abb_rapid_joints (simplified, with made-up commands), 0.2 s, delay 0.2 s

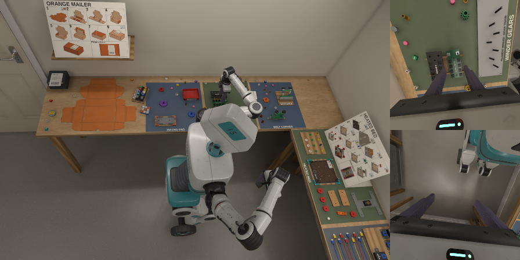R joints -11 136 45 120 -38 86 -128, 303 -217 1064, 0 0 -100, 0 100 0, 128. L joints 92 3 84 113 -94 -95 64, 247 552 880, 0 0 -100, 0 -100 0, 56. Torso joints 275. Base. Camera -224 -586 2394, 14 50 -86, 99 -11 10
T_ROB_R: MoveAbsJ [-10.9,136.0,44.6,120.3,-38.3,86.4,-127.9], v10, fine, tool0;
T_ROB_R: g_MoveTo 128.0;
T_ROB_L: MoveAbsJ [91.6,2.5,83.6,112.9,-94.0,-95.3,64.3], v10, fine, tool0;
T_ROB_L: g_MoveTo 56.2;
Set_torso [274.6];
Set_base [0.0,0.0,0.0];

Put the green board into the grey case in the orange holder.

T_ROB_L: MoveAbsJ [88.1,2.4,88.6,113.8,-88.9,-92.1,63.8], v100, fine, tool0;
